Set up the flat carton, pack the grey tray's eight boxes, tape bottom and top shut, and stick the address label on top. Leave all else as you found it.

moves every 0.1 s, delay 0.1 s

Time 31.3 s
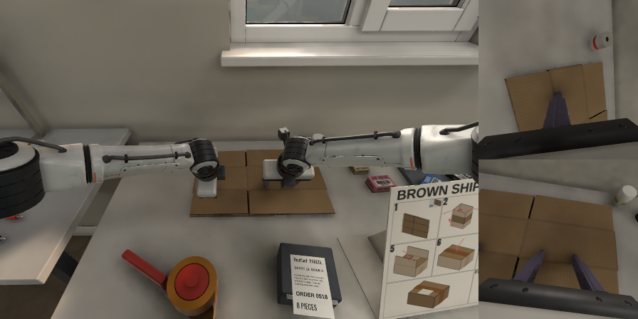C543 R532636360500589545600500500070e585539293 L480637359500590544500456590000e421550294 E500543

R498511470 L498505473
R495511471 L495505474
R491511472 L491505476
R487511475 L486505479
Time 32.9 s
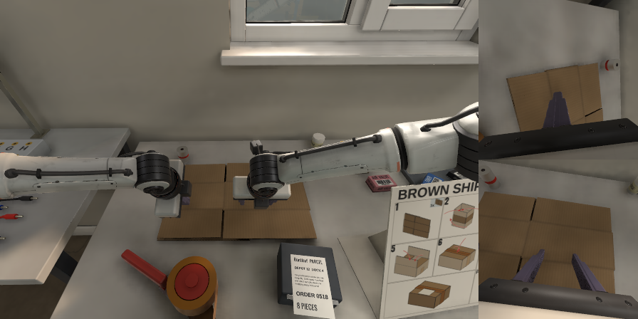C543 R513632344500590543600501499071e577536295 L461632344500591542500458591000e398543284 E500543

hold
hold
R501493500 L499494500
R505487501498500499500 L497487501499500500500
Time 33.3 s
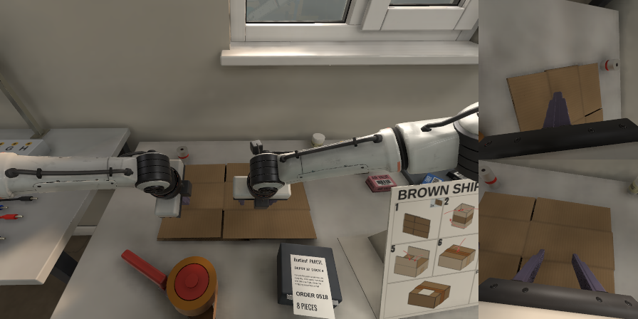C543 R513630344500591542600500499071e577536295 L460630344500591542500458591000e398543284 E500543

R516484504495500499500 L489483505496500501500
R529486507491500500500 L480485510493499502500
R542491511487500503500 L471490514490499503500
R550495514484500506500 L465495515487499502500
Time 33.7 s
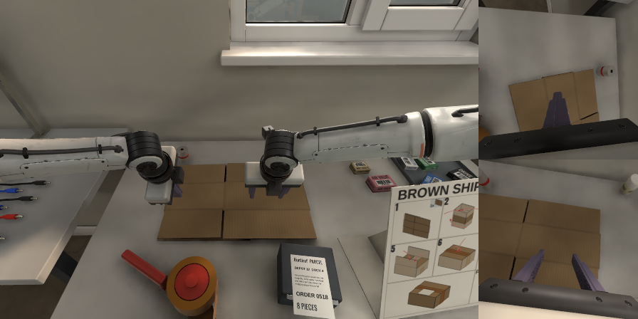C543 R528625348498596528600503499071e586532292 L450624349497595530501470595000e396539284 E500543

R550493515486499511500 L467495515486499498500
R545489515489498514500 L472493514488500496500e502496502
R534489513494498512500e523506488 L480493509491501496500
R521491509497499508500 L488494506495501496500
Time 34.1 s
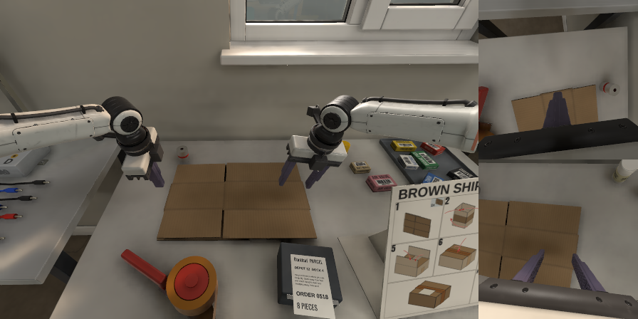C543 R544621353481597514598519499071e600535285 L440622353501599515500485599000e396537284 E500543

R509495505499500504500 L494498503
R503500501 L497501500499500500500
L500500500
L501500500500500500500
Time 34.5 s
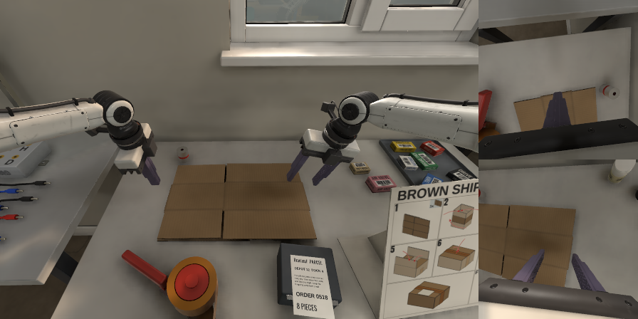C543 R547620355478597513597523499071e602536285 L439622354503599513500487599000e397537284 E500543

L500500500
hold
R500504500 L500505500
R500512500 L500514500
R500522500 L500524500
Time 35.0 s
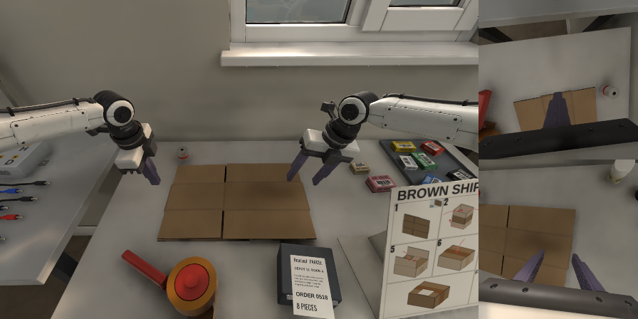C543 R547622355478597513597523499071e601537285 L439624354504599513500487599000e397539284 E500543

R500530501 L500533501
R500530501 L500535500
R501523500 L500528500
R500514500 L500519500
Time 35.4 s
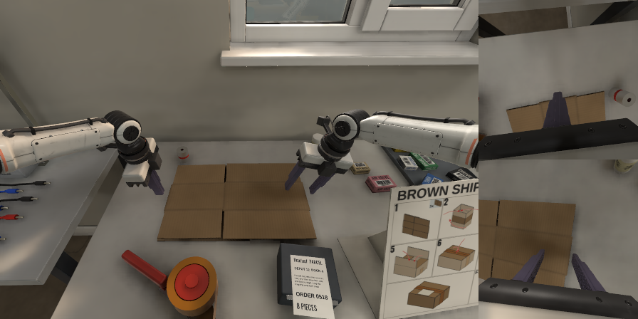C543 R547633355478597513597523499071e599544285 L439637354504599512500488599000e400546285 E500543

R500508500 L500512500
R500505500 L500506501
Re500497500
hold
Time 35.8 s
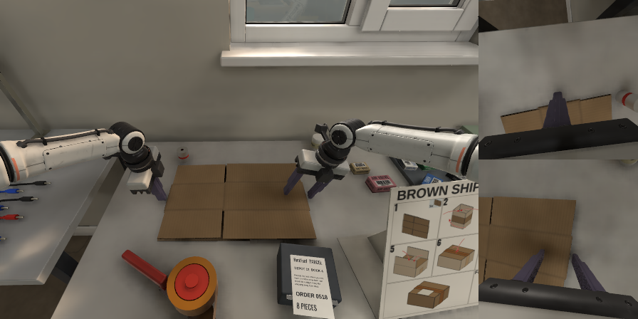C543 R547637355478597513597523499071e598545286 L439641355503599513500487599000e400548286 E500543

hold
hold
R498500500 L502503501
R495500500 L505502501
